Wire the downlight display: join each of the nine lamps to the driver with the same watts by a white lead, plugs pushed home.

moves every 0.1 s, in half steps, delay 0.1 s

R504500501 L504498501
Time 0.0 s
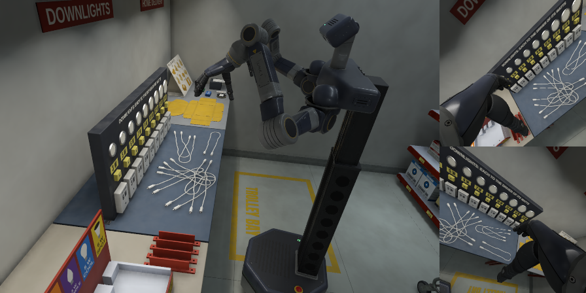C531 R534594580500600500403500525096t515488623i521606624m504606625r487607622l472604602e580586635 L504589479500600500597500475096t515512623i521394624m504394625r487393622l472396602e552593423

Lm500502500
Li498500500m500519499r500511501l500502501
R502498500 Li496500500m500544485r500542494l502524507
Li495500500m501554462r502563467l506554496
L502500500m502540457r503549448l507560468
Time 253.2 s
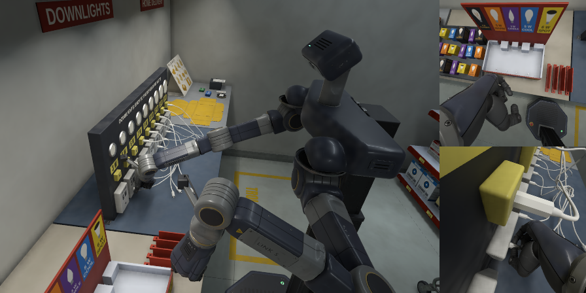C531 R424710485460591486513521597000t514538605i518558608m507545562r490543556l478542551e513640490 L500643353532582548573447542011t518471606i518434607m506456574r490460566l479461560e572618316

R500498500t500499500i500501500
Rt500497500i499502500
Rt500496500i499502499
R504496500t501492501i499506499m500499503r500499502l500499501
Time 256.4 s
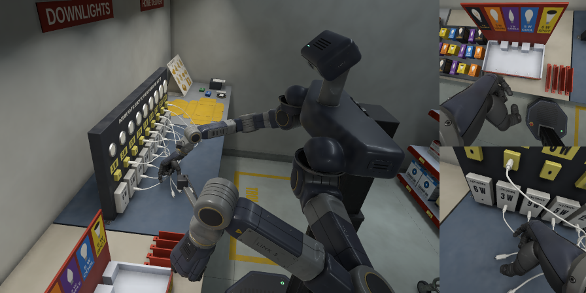C531 R461701497513590458403520513050t515502625i514591626m506543574r490540566l479539560e551647553 L500643353532582548573447542011t518471606i518434607m506456574r490460566l479461560e572618316

R518498512500462500500
R518498510498460500500
R518498510498460500500
R518498510500462502500
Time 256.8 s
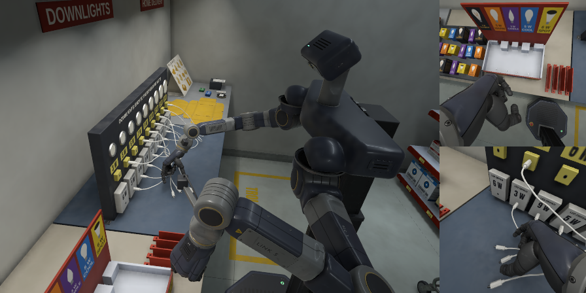C531 R465700500524590463403520484050t515502625i514591626m506543574r490540566l479539560e551646553 L500643353532582548573447542011t518471606i518434607m506456574r490460566l479461560e572618316

R518498508500462502500
R520500510500460500500
R518504510500460500500e482492494
R518510510500462500500e482494494
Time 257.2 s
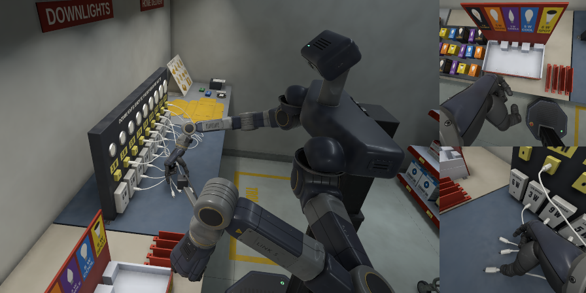C531 R469701502534590471412519457050t515502625i514591626m506543574r490540566l479539560e549645552 L500643353532582548573447542011t518471606i518434607m506456574r490460566l479461560e572618316

R518514508500464500500e482498490
R516516508498466500500e482500488
R514512506498474500500
R510508506500482500500
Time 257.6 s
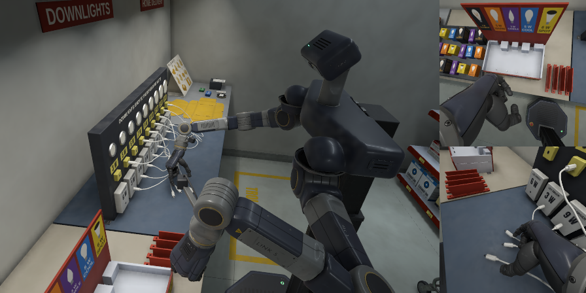C531 R473704504540589479425519437050t515502625i514591626m506543574r490540566l479539560e545645550 L500643353532582548573447542011t518471606i518434607m506456574r490460566l479461560e572618316

R506504504
hold
hold
R510506488
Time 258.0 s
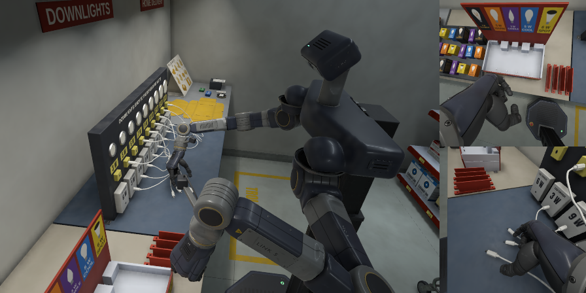C531 R473705504540589481427519434050t515502625i514591626m506543574r490540566l479539560e545645550 L500643353532582548573447542011t518471606i518434607m506456574r490460566l479461560e572618315

R518516478500498500500
R520524478
R514530484
R508528490
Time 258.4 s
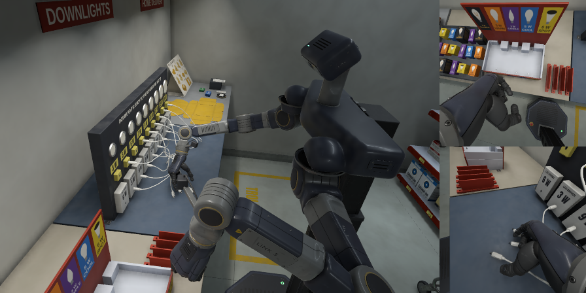C531 R476710500541589481428519434050t515502625i514591626m506543574r490540566l479539560e547648549 L500643353532582548573447542011t518471606i518434607m506456574r490460566l479461560e572618316

R504522496
R492510498
R482500496
R480488496
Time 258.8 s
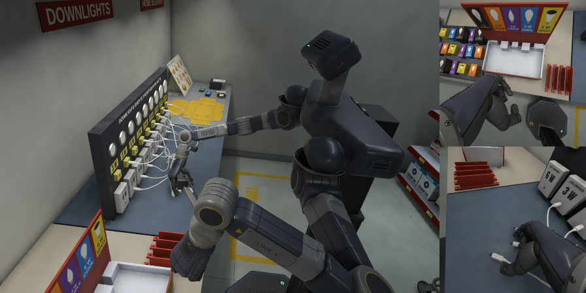C531 R475713499541589481428519433050t515502625i514591626m506543574r490540566l479539560e545650547 L500643353532582548573447542011t518471606i518434607m506456574r490460566l479461560e572618316

R482476496502500504500
R488468502502500510500e500484512
R494468508502498518500
R494476514504498528500
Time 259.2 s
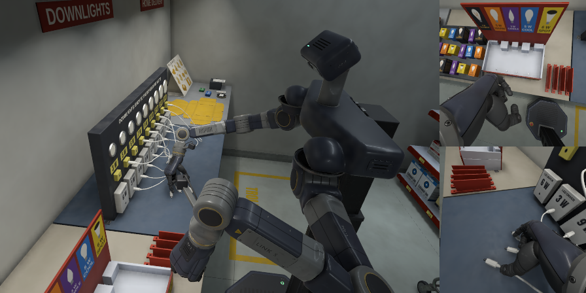C531 R471707499534592483427515433050t515502625i514591626m506543574r490540566l479539560e545647549 L500644353532582548573447542011t518471606i518434607m506456574r490460566l479461560e572618316

R490486514506498534500
R488494514506498530500
R490496510504498524500
R496496504502500514500
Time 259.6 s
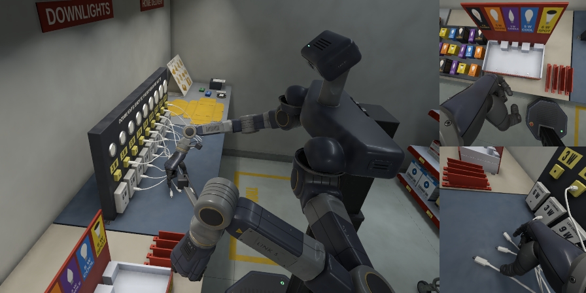C531 R468705502514598487426501432050t515502625i514591626m506543574r490540566l479539560e552650551 L500643353532582548573447542011t518471606i518434607m506456574r490460566l479461560e572618316

R500498502
hold
R502500502
Rt500501500i500499499
R502500500500498500500t501506495i501491488
R504502500t501511487i501490485
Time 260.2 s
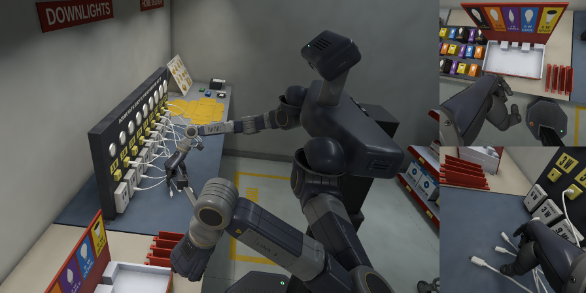C531 R467705502512599487426500433048t515503624i515589625m506543574r490540566l479539560e552650551 L500643353532582548573447542011t518471606i518434607m506456574r490460566l479461560e572618315

R504504498502496502500t501511483i501490484
R504504498t500509487i501491492
R504504498500496502500t501511494i501490497
R504504498t501510498i501489500
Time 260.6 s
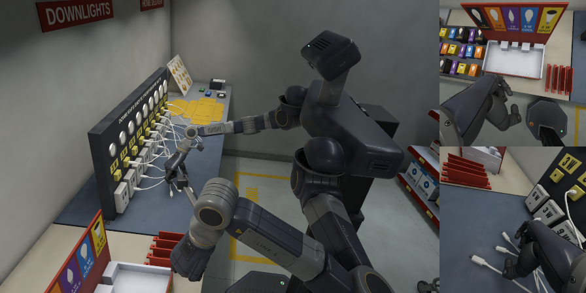C531 R468706502511599489428500431027t516517607i516574608m506543574r490540566l479539560e553651551 L500643353532582548573447542011t518471606i518434607m506456574r490460566l479461560e572618315

R504504498502498500500t501510499i500495500
R504502498502496500500t500504500i500499500
R504502498502496502500t500501498i501494497m500500499r500501499l500501499
R504504498502496502500t500497500i500497500m500501500r500501500l500501500
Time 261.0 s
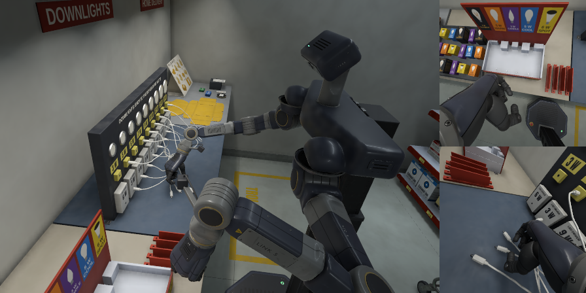C531 R468707501511599490430500429013t517527607i517568608m506543574r490540566l479539560e552651551 L500643353532582548573447542011t518471606i518434607m506456574r490460566l479461560e572618315

R504504498t500501500
R504504498500496502500t501506499i501495499m500500499l501500500e498496500
R504504498t502517494i503485492m500500497r500500497l500500498
R504504498502498502500t501500500i500502500m500500501r500499500l500499500
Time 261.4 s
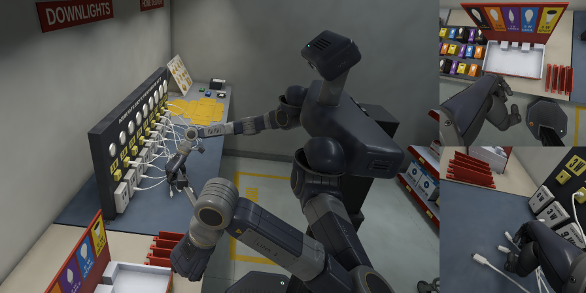C531 R468708501510599491432500427007t517530605i518561607m506544573r490541566l479540559e552651551 L500643353532582548573447542011t518471606i518434607m506456574r490460566l479461560e572618316

R504506498502496502500t500495502m500500502
R504508498i498509504
R504518500
R504528502
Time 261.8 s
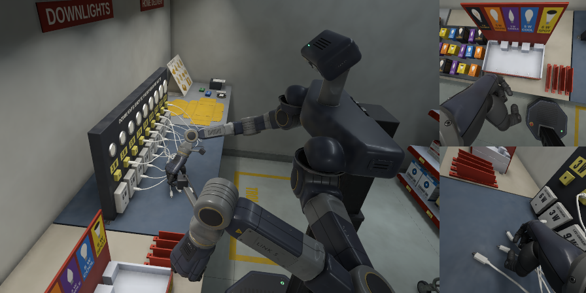C531 R469710500509599492433500426010t518529606i518565607m506544574r490540566l478539559e553652550 L500643353532582548573447542011t518471606i518434607m506456574r490460566l479461560e572618316

R504530504
R506528504
R506520506
R506512506
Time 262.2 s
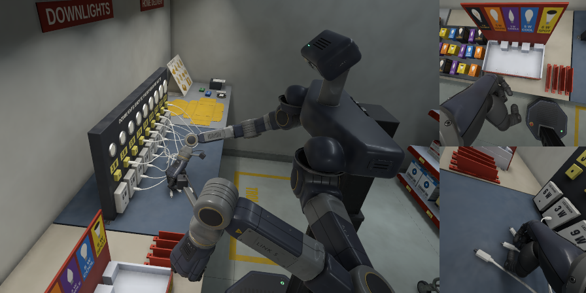C531 R469716501509599492433500426010t518529606i518565607m506544574r490540566l478539559e553655548 L500643353532582548573447542011t518471606i518434607m506456574r490460566l479461560e572618316

R504508504
R504506502
R502502500
R502500500
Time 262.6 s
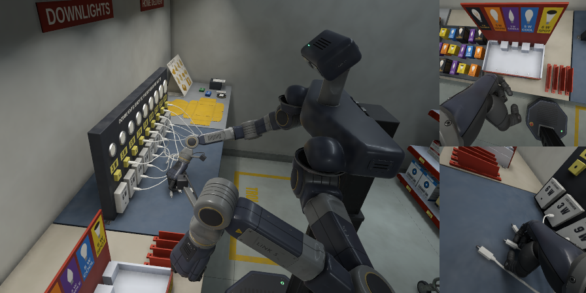C531 R470718501509599492433500426010t518529606i518565607m506544574r490540566l478539559e554655548 L500643353532582548573447542011t518471606i518434607m506456574r490460566l479461560e572618316

hold
hold
hold
Rt500505500i501495500
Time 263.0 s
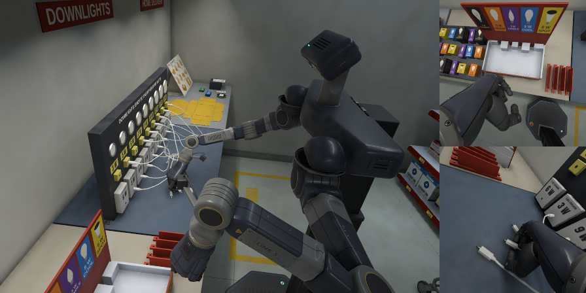C531 R470718501509599492433500426010t518529606i518565607m506544574r490540566l478539559e554655548 L500643353532582548573447542011t518471606i518434607m506456574r490460566l479461560e572618316

hold
Ri501495500
Ri500495500
Rt500501500i500495500
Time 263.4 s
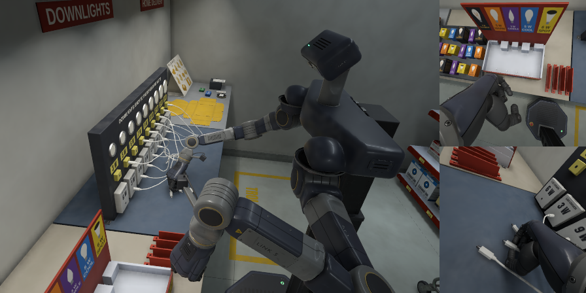C531 R470718501509599492433500426003t518533606i519560608m506544574r490540566l478539559e554655548 L500643353532582548573447542011t518471606i518434607m506456574r490460566l479461560e572618316

Rt500498500i500499500
Rt501510495i502490494m500500498r500501499l500501499
Rt502521488i504481487m500500497r500500497l501501498
Rt504527482i506476481m500500497l501501497
